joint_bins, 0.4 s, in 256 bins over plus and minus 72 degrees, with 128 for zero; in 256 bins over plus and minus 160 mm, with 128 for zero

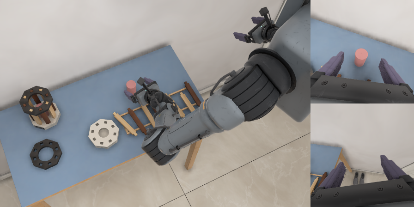R joints -49 -8 -1 129 9 -28 163, 317 -264 287, 77 -15 -62, -6 -99 15, 94. L joints 22 32 -84 71 31 -26 -118, 502 187 112, 80 -11 -59, -13 -99 0, 94. Torso joints 683. Base. Camera -79 687 1493, 30 -33 -90, -70 -71 2

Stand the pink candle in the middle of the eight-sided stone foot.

128 128 128 128 128 128 128 255 128 126 128 125 127 129 129 255 128 128 128 128
